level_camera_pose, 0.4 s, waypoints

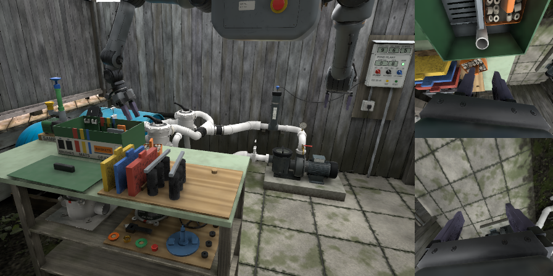R 694 292 1318, 0 100 0, -90 0 43, 94. L -351 326 1173, 40 91 -11, 49 -11 87, 40. Base. Camera 1373, 1 35 94, 100 -2 0
R673573580500600500410500543094 L412582543540591489549489587040 B500500500

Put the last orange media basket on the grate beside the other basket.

L425582535519596478584495554040
